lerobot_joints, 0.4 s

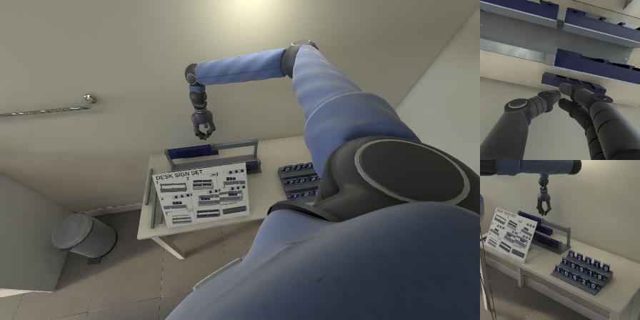R joints 79 48 -96 84 -73 -8 58, 828 -411 196, 5 -1 -100, 38 92 1, 0, tips 0 -10 177, 15 7 178, -15 8 178. Torso joints 887. Base. Head -41 52. Camera 115 -58 955, 46 -40 -79, -65 -76 0
{"j1.pos": 79.0, "j2.pos": 48.3, "j3.pos": -96.1, "j4.pos": 84.2, "j5.pos": -73.1, "j6.pos": -8.3, "j7.pos": 57.7, "grip.pos": 0, "thumb_x.pos": 0.0, "thumb_y.pos": -10.0, "thumb_z.pos": 176.6, "index_x.pos": 15.2, "index_y.pos": 7.4, "index_z.pos": 178.2, "middle_x.pos": -15.2, "middle_y.pos": 7.8, "middle_z.pos": 178.1, "t1.pos": 886.8, "forward.pos": 0.0, "left.pos": 0.0, "turn_left.pos": 0.0, "pan.pos": -40.9, "tilt.pos": 51.8}

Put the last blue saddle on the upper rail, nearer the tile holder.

{"j1.pos": 77.1, "j2.pos": 48.2, "j3.pos": -95.2, "j4.pos": 82.2, "j5.pos": -72.3, "j6.pos": -9.4, "j7.pos": 64.6, "grip.pos": 0, "thumb_x.pos": 0.0, "thumb_y.pos": 16.5, "thumb_z.pos": 161.8, "index_x.pos": 15.2, "index_y.pos": -14.3, "index_z.pos": 167.0, "middle_x.pos": -15.2, "middle_y.pos": -12.8, "middle_z.pos": 167.5, "t1.pos": 886.6, "forward.pos": 0.0, "left.pos": 0.0, "turn_left.pos": 0.0, "pan.pos": -40.7, "tilt.pos": 51.9}
